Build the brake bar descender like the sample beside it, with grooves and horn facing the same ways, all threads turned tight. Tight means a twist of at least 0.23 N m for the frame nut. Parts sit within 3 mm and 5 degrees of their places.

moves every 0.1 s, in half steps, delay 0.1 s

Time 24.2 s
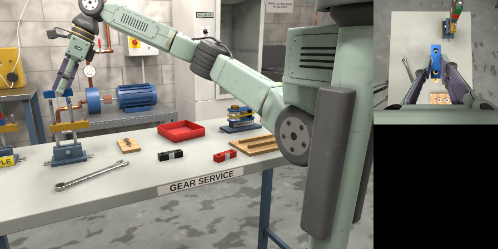C517 R405527442457588481460500592021e512511439

R502506501
R502512501
R501514503
R499510502
R500504500
hold
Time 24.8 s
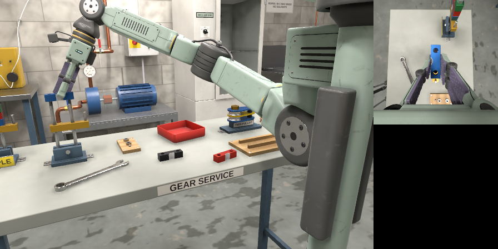C517 R405530442457588481460500592021e512513440

hold
R500500500
R500502500
R500516500
R500534500e513512510
R500550500
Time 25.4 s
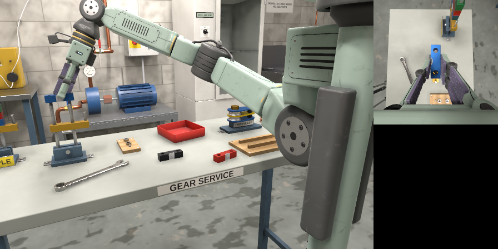C517 R405532442457588481460500592021e514514441

R500558500
R502556501
R500546500
R501532498
R500522500
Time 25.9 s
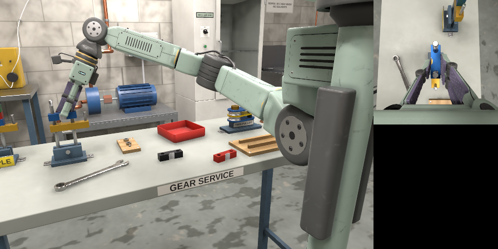C517 R405546442457588481460500592021e516521444

hold
hold
R500504500
hold
R500506500500500500516
hold
